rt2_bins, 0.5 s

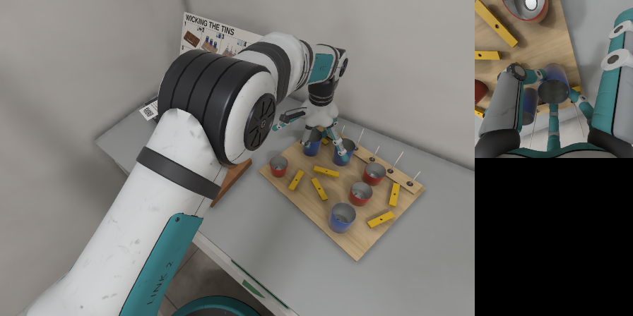R 744 140 73, 0 0 -100, 99 13 0, 50, tips 0 -34 146, 112 -36 130, 19 26 147, -19 26 147, -112 -36 130. Base. Camera 269 -102 672, 36 49 -80, 69 -71 -12

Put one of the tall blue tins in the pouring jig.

0 121 139 140 126 128 128 200 128 129 128 122 130 134 128 128 128 128 128 128 134 130 134 128 128 128
